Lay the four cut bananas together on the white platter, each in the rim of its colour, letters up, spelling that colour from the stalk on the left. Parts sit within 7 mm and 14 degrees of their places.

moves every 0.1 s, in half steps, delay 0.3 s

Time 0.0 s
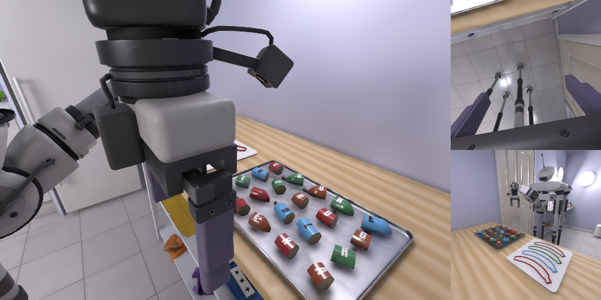C526 R485538290500600500554500416110e464504374

hold
B503503500
B511511500
B520521500
B528528499
B530530499
B528528499
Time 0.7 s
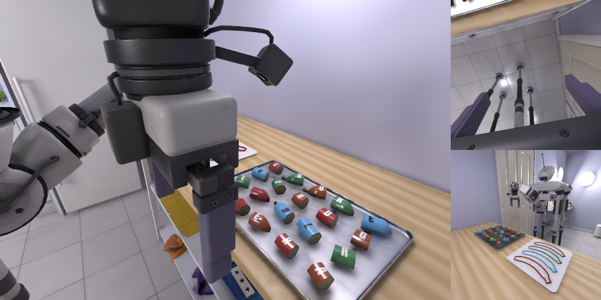C526 R486538295500600500554500416110e465504380

B521522500
B512512500
hold
hold
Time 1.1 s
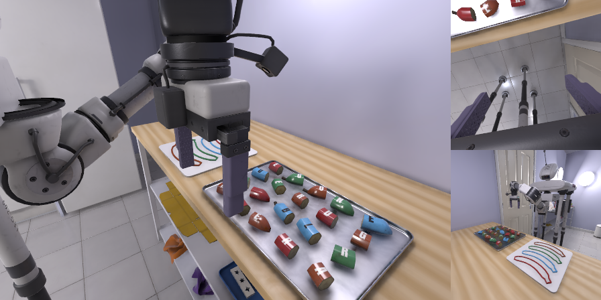C526 R489538312500600499554500416110e469504396

hold
hold
hold
hold
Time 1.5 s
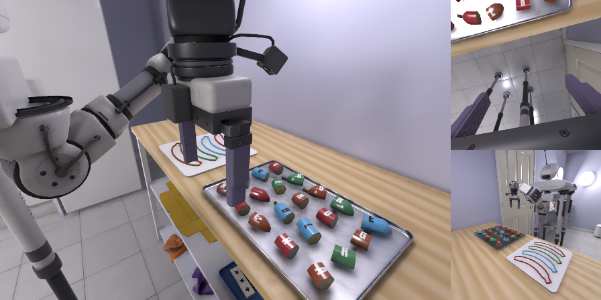C526 R489538312500600500554500416110e469504397

hold
hold
R507498501500494500500
R514496502500486500500
R526494504500476500500
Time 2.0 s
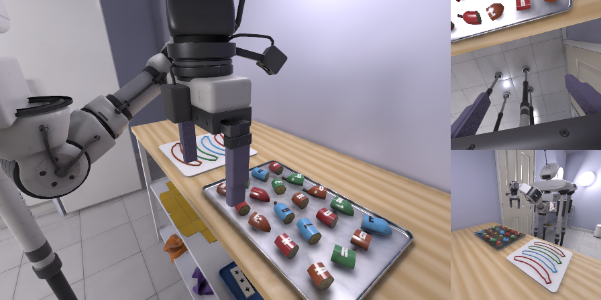C526 R489538312500600500554500416110e469504397

R534492507500470500500
R539490508500466500500
R540488507500462500500
R540488507500462500500e511500491
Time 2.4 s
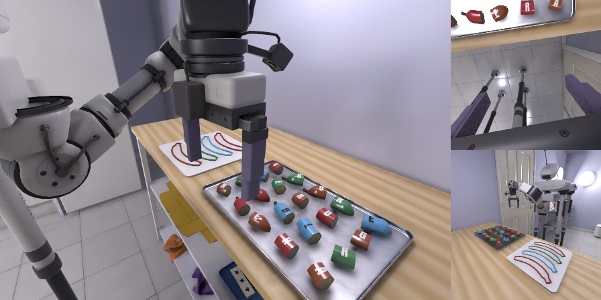C526 R494537313500600500566500425110e468502397

R540488507501462499500e518510492
R543490506501462499500e509498490
R543490506500464500500e498484490
R540488507500464500500e504490490
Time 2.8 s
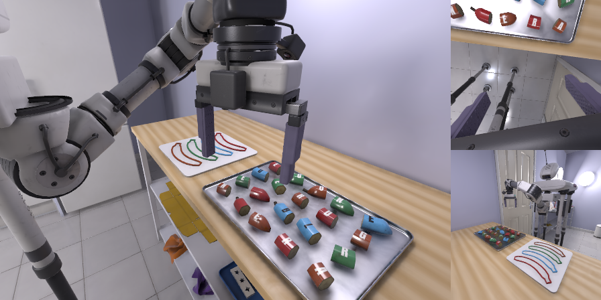C526 R503534315500600500585500447110e469501395

R540488507499462499500e517508491
R540490507501462499500e516508488
R541490508501464499500
R540488507500464500500
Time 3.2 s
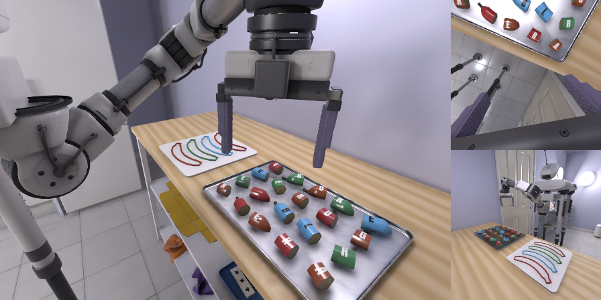C526 R512532316500600499596500472110e471500393

R540488507500462500500
R540490507501462499500e516502485
R541490508501462499500e522512488
R543490506499464499500
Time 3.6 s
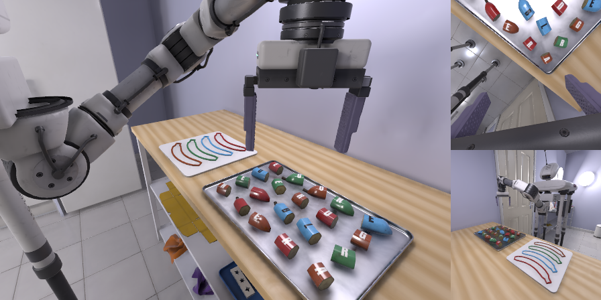C526 R521529318499600500600501500110e472498389

R541490508500464500500
R540490507501462499500
R540488507501462499500
R540488507500462500500
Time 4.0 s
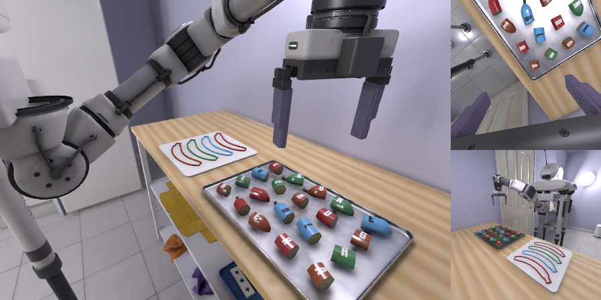C526 R530527319499600500596501527110e476498386

R540488507500464500500
R537490507500468497500e516506482
R533492506500472497500e522516485
R523496505500478500500e516512488
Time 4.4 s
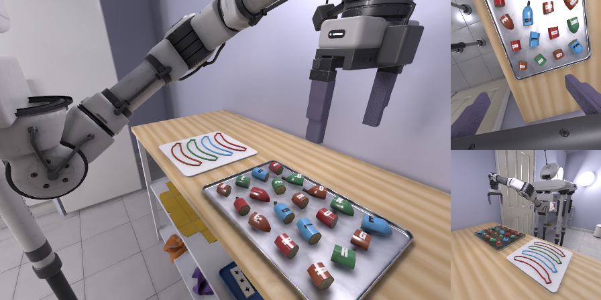C526 R538525321499600500585501553110e477496381

R514496502500486500500
hold
R503500500500498500500
hold
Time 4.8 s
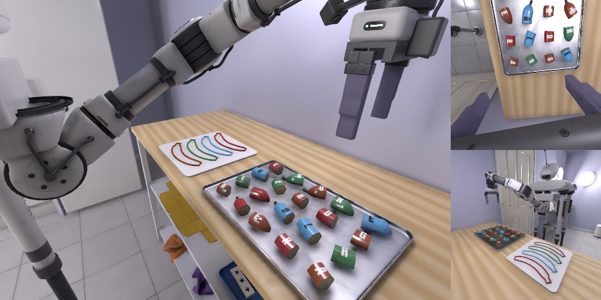C526 R544523322500600500575500566110e481498378

R500500500
R499502501500502500460
R496514507500504500460
R492530515500506500460
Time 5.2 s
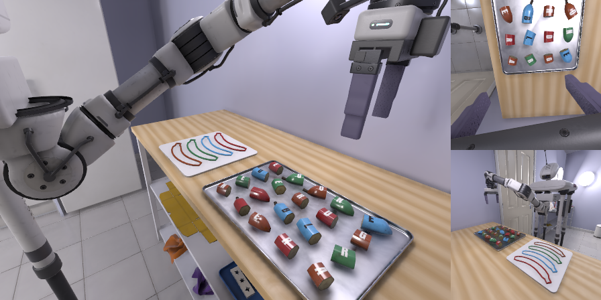C526 R544523321500600500574500567110e481498378

R487552526500510500500
R482570535500512500460
R479580541500514500460
R477584544500516500468
